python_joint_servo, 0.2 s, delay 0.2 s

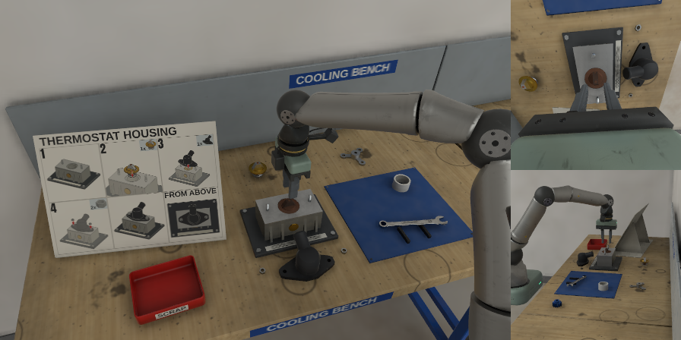R joints 16 31 58 89 -26 76 -45, 513 218 987, -1 0 -100, -100 -1 1, 30. Torso joints 402. Camera -142 477 1657, 73 -19 -66, -26 -96 -1
arm.servo_j([0.271, 0.539, 1.015, 1.546, -0.462, 1.321, -0.787])
arm.gripper.move(0.030)
torso.move(0.402)

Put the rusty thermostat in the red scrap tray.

arm.servo_j([0.267, 0.544, 1.007, 1.565, -0.468, 1.297, -0.773])
